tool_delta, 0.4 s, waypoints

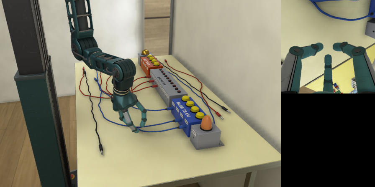R -20 558 826, 39 91 -13, 73 -39 -56, 26, tips 0 -22 153, 19 11 152, -18 10 153. Base. Camera 1417, 0 45 89, 100 1 0

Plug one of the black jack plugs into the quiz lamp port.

R435450470515507447501t500499500i500500500m499500500
